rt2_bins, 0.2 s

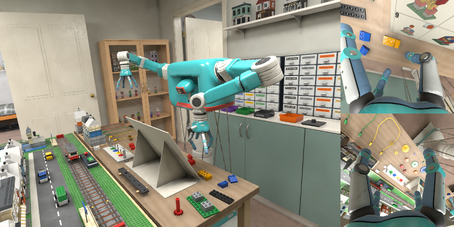R 333 -397 1153, 0 1 -100, 0 100 1, 126, tips 0 -73 123, 72 0 123, 0 72 123, -72 0 123. L 319 346 901, 2 1 -100, 87 -49 1, 45, tips 0 29 123, 96 0 109, 0 -29 123, -97 0 108. Base. Camera 928 1028 1269, -54 -81 -22, -82 57 -8

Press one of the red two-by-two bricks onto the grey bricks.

0 128 128 128 128 128 128 0 128 128 128 128 128 128 128 128 128 128 128 128 116 88 118 127 129 172 163 128 128 128 128 128 128 128 128 128 128 128 128 128 128 128
